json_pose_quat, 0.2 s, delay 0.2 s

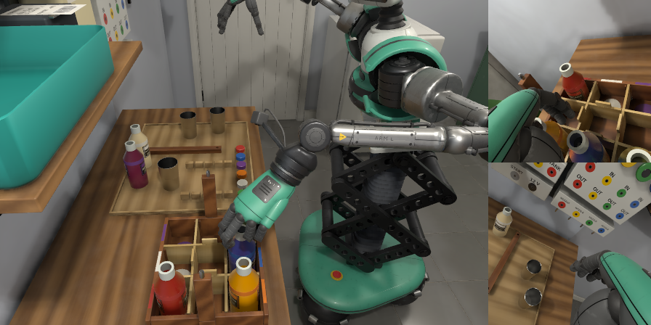R 484 -4 371, 0 0 -100, 100 0 0, 96, tips 15 -12 123, 21 106 124, 4 106 125, -13 107 122, -28 104 102. L 378 582 165, 20 -14 -97, -57 -82 1, 63, tips 15 -8 124, 24 -86 125, 6 -86 125, -10 -40 66, -21 -39 60. Base. Camera 299 1026 641, 14 -80 -58, -99 -17 0
{"right": {"position": [0.484, -0.004, 0.371], "rotation": [0.001, -0.707, -0.707, 0.001], "gripper": 0.096, "thumb": [0.015, -0.012, 0.123], "index": [0.021, 0.106, 0.124], "middle": [0.004, 0.106, 0.125], "ring": [-0.013, 0.107, 0.122], "little": [-0.028, 0.104, 0.102]}, "left": {"position": [0.378, 0.582, 0.165], "rotation": [0.040, 0.947, -0.298, 0.116], "gripper": 0.063, "thumb": [0.015, -0.008, 0.124], "index": [0.024, -0.086, 0.125], "middle": [0.006, -0.086, 0.125], "ring": [-0.010, -0.040, 0.066], "little": [-0.021, -0.039, 0.060]}, "base": [0.000, 0.000, 0.000]}

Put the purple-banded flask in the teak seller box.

{"left": {"position": [0.396, 0.560, 0.198], "middle": [0.006, -0.085, 0.125]}}
